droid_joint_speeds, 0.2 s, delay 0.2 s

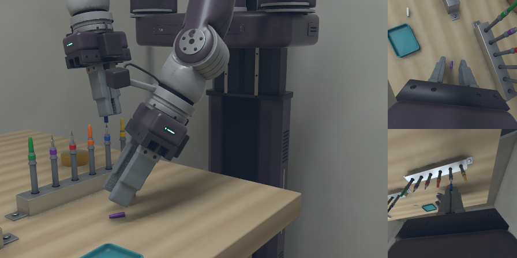R joints -25 40 37 61 20 36 -73, 495 62 133, 3 24 -97, -99 15 1, 6. L joints 6 50 46 57 91 22 53, 587 165 42, 45 -32 -83, -57 -82 1, 34. Torso joints 804. Camera 982 553 251, -81 -54 -22, -55 83 -1

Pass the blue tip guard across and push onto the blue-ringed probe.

[0.00, 0.10, 0.01, -0.06, 0.02, -0.04, -0.02, 1.00, 0.00, 0.02, -0.02, 0.00, -0.01, 0.00, 0.02, 0.64, 0.000]
